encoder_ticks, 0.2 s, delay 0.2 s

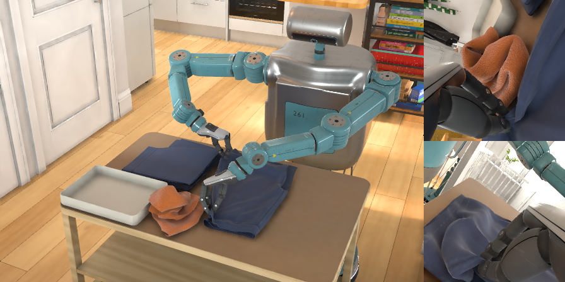R joints 74 86 -80 120 137 -52 -75, 359 -246 851, -8 32 -94, 12 94 31, 0, tips 14 34 124, 21 47 124, 4 46 125. L joints 89 -15 -84 36 71 -35 -28, 676 -162 836, 44 1 -90, -28 95 -13, 0, tips 15 -37 126, 23 -51 126, 5 -50 127. Torso joints 203. Base. Camera 1942 439 1829, -80 -38 -47, -43 91 0
2887,3029,1136,3413,3605,1455,1195,0,14,34,124,21,47,124,4,46,125,3066,1880,1090,2453,2857,1654,1733,0,15,-37,126,23,-51,126,5,-50,127,203,0,0,2048

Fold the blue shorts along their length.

2920,2961,1163,3364,3569,1405,1289,0,17,47,120,20,39,120,5,42,123,3066,1880,1090,2452,2857,1654,1731,0,16,-57,119,20,-39,121,5,-42,123,203,0,0,2048
